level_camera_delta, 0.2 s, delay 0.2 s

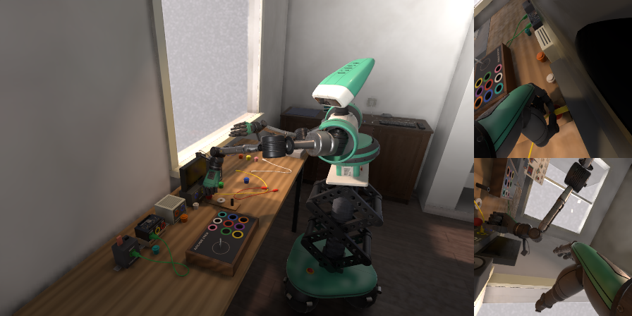R -29 466 1345, -97 13 -20, 15 -35 -93, 96, tips 15 -12 123, 21 106 124, 4 106 125, -13 107 122, -28 104 102. L -142 707 1129, 0 96 27, 33 -26 91, 0, tips 16 -38 106, 20 -53 107, 7 -44 69, -10 -41 61, -22 -40 55. Base. Camera 746, 0 41 91, 100 0 0

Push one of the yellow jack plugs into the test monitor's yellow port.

R498501501500500500500t500500500i500500500m500500500r500500500l500500500 L489503508503501506501t503492496i500507496m500500500r500500500l501501500 B500500500
